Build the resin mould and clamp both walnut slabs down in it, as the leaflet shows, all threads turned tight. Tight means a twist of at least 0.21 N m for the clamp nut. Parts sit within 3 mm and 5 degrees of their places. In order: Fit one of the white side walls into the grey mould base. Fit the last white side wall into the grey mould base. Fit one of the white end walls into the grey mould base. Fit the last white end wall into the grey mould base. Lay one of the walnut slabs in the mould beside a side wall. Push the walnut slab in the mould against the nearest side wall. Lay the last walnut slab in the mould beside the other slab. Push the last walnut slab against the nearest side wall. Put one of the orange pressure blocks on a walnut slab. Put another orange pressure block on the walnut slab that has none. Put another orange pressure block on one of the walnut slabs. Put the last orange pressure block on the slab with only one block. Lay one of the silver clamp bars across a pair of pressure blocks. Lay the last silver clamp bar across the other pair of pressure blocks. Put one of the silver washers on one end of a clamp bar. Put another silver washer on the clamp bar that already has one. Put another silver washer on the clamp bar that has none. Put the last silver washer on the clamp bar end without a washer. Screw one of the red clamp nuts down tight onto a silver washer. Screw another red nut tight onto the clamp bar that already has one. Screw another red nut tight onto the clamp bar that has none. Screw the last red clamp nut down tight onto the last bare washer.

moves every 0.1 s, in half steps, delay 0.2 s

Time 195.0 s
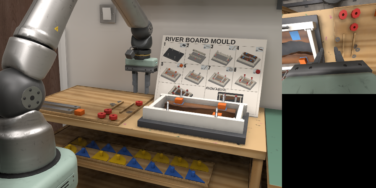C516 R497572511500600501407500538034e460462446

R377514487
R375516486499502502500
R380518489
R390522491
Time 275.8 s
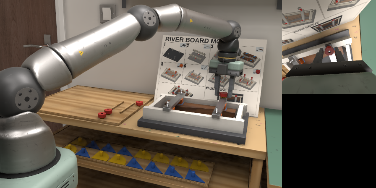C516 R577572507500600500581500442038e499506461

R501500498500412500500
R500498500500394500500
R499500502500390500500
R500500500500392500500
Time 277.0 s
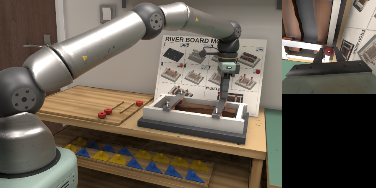C516 R577572507500600500493500600038e503505455

R500500500500392500500
R500500500500392500500
R500500500500390500500
R500500500500390500500
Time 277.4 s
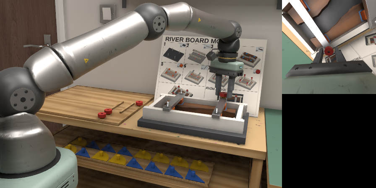C516 R577572507500600500421500561038e505505453

R500500500500392500500
R500500500500392500500
R500500500500392500500
R500500500501390498500
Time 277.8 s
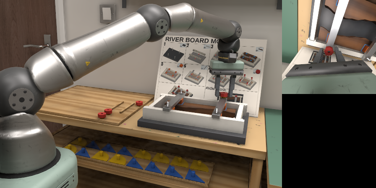C516 R577572507500600500402499481038e507506451

R500502500501390498500e513500484
R500500500500392500500
R500500500500392500500
R500500500500392500500
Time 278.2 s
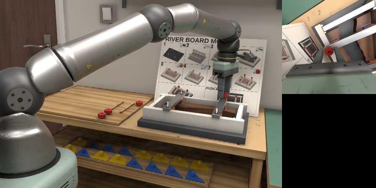C516 R577572507500600500449500414038e509506448

R500500500500398500500
R500500500500438500500
R500500500500480500500
R500500500
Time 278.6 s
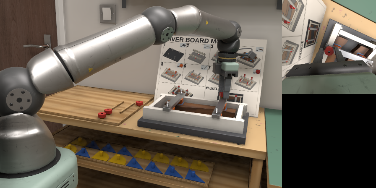C516 R577572507500600500515500401038e510507446

hold
R500498500500500500462
hold
hold
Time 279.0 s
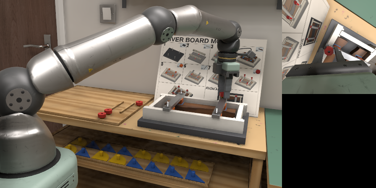C516 R577572507500600500517500401036e510507446

hold
R500500500500510500500
R500500500500550500500
R500500500500594500500
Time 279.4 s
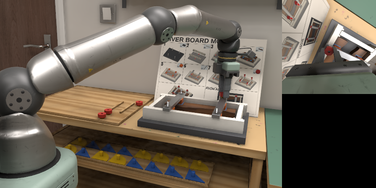C516 R577572507500600500514500401028e510507447

R500500500500612500500
R500500500500616500500
R500500500500616500500
R500500500500616500500
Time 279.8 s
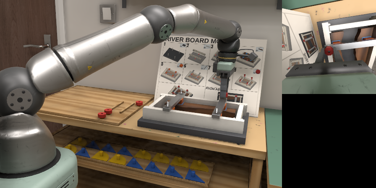C516 R577572507500600500438500421028e508506448

R500500500500616500500
R500500500500616500500
R500500500500616500500
R500500500500616500500
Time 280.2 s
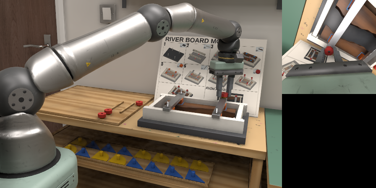C516 R577572507500600500400500499028e506505451

R500500500500614500500
R500500500500614500500
R498500499500616500500
R498500499500616500500
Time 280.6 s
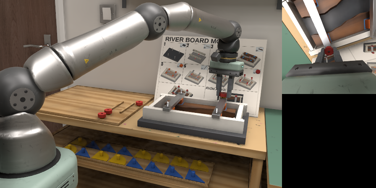C516 R577572507500600500436500577028e504505453

R498500499500616500500
R498500499500616500500
R498500499500616500500
R500500500500616500500
